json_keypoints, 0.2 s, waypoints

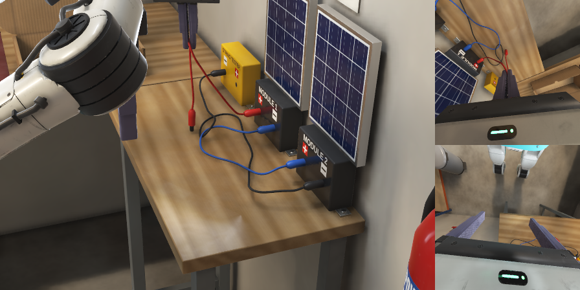R 373 3 285, 0 0 -100, 0 100 0, 128. L 571 370 233, 10 32 -94, -95 32 0, 3. Camera 260 -918 767, 24 83 -51, 96 -27 1
{"right": {"points": [372.8, 3.2, 404.8, 372.8, -70.8, 284.8, 372.8, 77.2, 284.8]}, "left": {"points": [558.6, 332.2, 345.8, 560.1, 374.2, 232.7, 581.9, 366.8, 232.7]}}

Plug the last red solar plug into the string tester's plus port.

{"right": {"points": [372.8, 2.9, 404.9, 372.8, -71.2, 284.9, 372.8, 76.8, 284.9]}, "left": {"points": [559.1, 332.6, 346.3, 561.4, 372.6, 232.7, 580.4, 366.5, 232.7]}}
